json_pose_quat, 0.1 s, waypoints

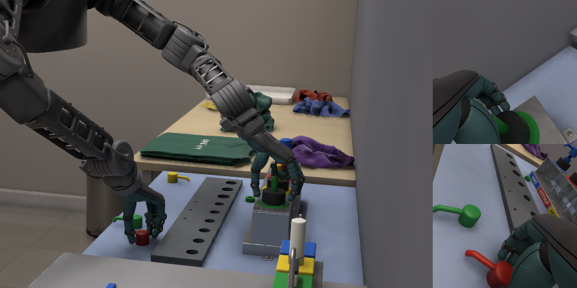R 317 -191 22, 0 0 -100, 50 87 0, 43, tips 15 18 124, 24 76 125, 6 76 126, -10 40 66. L 599 -133 128, 0 0 -100, -100 0 0, 59, tips 15 -9 124, 24 -84 125, 6 -84 126, -10 -40 66. Base. Camera 712 -1510 559, -17 96 -23, 98 19 4
{"right": {"position": [0.317, -0.191, 0.022], "rotation": [0.002, 0.258, 0.966, -0.001], "gripper": 0.043, "thumb": [0.015, 0.018, 0.124], "index": [0.024, 0.076, 0.125], "middle": [0.006, 0.076, 0.126], "ring": [-0.010, 0.040, 0.066]}, "left": {"position": [0.599, -0.133, 0.128], "rotation": [0.000, 0.706, -0.708, 0.003], "gripper": 0.059, "thumb": [0.015, -0.009, 0.124], "index": [0.024, -0.084, 0.125], "middle": [0.006, -0.084, 0.126], "ring": [-0.010, -0.040, 0.066]}, "base": [0.000, 0.000, 0.000]}

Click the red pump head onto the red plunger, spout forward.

{"right": {"position": [0.318, -0.191, 0.023], "rotation": [0.001, 0.262, 0.965, -0.002], "thumb": [0.015, 0.017, 0.124], "middle": [0.006, 0.077, 0.126], "ring": [-0.010, 0.041, 0.066]}, "left": {"position": [0.599, -0.133, 0.127], "rotation": [-0.001, 0.706, -0.708, 0.002], "gripper": 0.060}}
